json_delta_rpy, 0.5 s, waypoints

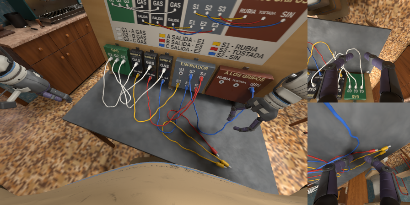R 285 -360 138, -8 32 -94, -97 -23 0, 27, tips 0 -22 146, 0 21 147. L 340 362 241, 21 -4 -98, 17 99 0, 27, tips 0 22 146, 0 -22 146. Base. Head 0 54. Camera 92 -1 566, 58 0 -81, 0 -100 0

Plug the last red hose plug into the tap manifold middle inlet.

{"right": {"position": {"x": -27.5, "y": 25.1, "z": -16.8}, "rotation": {"roll": 1.6, "pitch": 0.5, "yaw": 38.4}, "thumb": {"thumb_x": 0.0, "thumb_y": -0.6, "thumb_z": 0.1}, "index": {"index_x": 0.0, "index_y": 0.6, "index_z": 0.5}}, "left": {"position": {"x": 0.0, "y": 0.2, "z": -0.1}, "thumb": {"thumb_x": 0.0, "thumb_y": 0.2, "thumb_z": 0.1}, "index": {"index_x": 0.0, "index_y": -0.2, "index_z": 0.2}}, "head": {"pan": -0.1, "tilt": -0.1}}
